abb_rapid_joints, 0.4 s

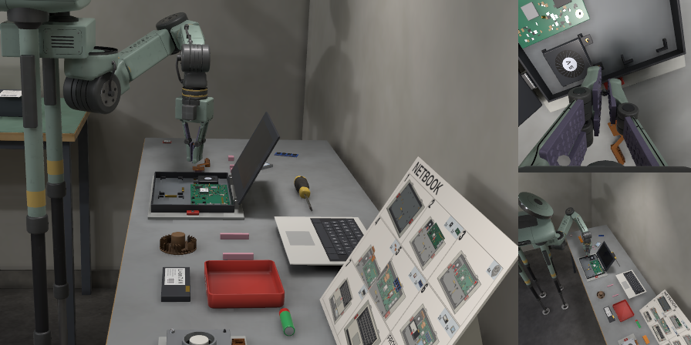R joints -58 109 74 143 -114 -85 25, 487 -87 75, 0 1 -100, -93 36 0, 6. Torso joints 599. Base. Camera 465 -2031 592, 9 96 -28, 100 -9 4
MoveAbsJ [-57.9,108.8,73.8,143.2,-113.9,-84.7,24.6], vmax, fine, tool0;
g_MoveTo 6.1;
Set_torso [599.3];
Set_base [0.0,0.0,0.0];

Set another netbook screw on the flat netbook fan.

MoveAbsJ [-54.5,107.8,78.4,143.5,-110.1,-82.4,24.8], vmax, fine, tool0;
g_MoveTo 3.8;
Set_torso [598.3];
Set_base [-0.1,0.0,0.0];
